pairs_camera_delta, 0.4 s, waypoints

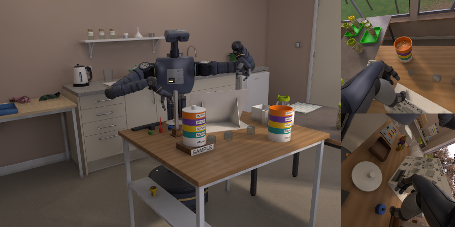R -13 -37 2074, 14 99 -4, 94 -12 33, 41, tips 15 19 124, 24 75 126, 6 75 125, -10 40 67, -21 39 60. L 461 -232 1936, -34 94 7, -87 -34 36, 19, tips 15 -23 124, 15 -70 125, 6 -43 75, -10 -40 66, -21 -39 59. Base. Camera 654, -4 -96 -26

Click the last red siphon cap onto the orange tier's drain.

R: position x=+27 y=+28 z=+100 rotation rx=-0.4 ry=-24.3 rz=-6.8 grip=-1 thumb thumb_x=+0 thumb_y=+0 thumb_z=+0 index index_x=+0 index_y=+0 index_z=+0 middle middle_x=+0 middle_y=+0 middle_z=+0 ring ring_x=+0 ring_y=+0 ring_z=+0 little little_x=+0 little_y=+0 little_z=-1 | L: position x=+91 y=+7 z=+98 rotation rx=-0.2 ry=-25.3 rz=-5.9 grip=+1 thumb thumb_x=+0 thumb_y=+1 thumb_z=+0 index index_x=+0 index_y=-1 index_z=+0 middle middle_x=+0 middle_y=+0 middle_z=+0 ring ring_x=-1 ring_y=+0 ring_z=+0 little little_x=+0 little_y=+0 little_z=+0 | base forward=+0 left=+0 turn_left=+0.0
